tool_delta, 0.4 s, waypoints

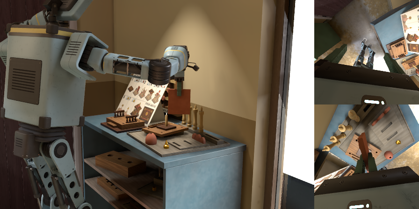R 114 373 2025, 0 100 0, -4 0 -100, 10. L -548 188 2415, 0 100 0, 99 0 -17, 110. Base. Camera 610, 0 21 98, 100 0 0

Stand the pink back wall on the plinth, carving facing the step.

R437463480500499449490 L500500500 B500500500
